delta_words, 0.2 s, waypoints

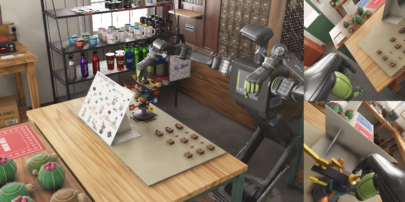R -47 761 1900, -3 100 -1, -88 -3 -47, 16, tips 14 26 124, 16 70 125, 7 44 70, -10 41 62, -21 40 56. L 457 653 1457, -1 100 1, 91 0 41, 21, tips 15 -22 124, 15 -72 126, 6 -43 74, -10 -40 66, -21 -39 59. Base. Camera 1008, 0 42 91, 100 0 0

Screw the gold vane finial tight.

R right 0 close 6t485506500i513495500m500500499r500500500l500500500 L right 0 tipaway 0 open 1t500500500i500500500m500500500r500500500l500500500 B500500500
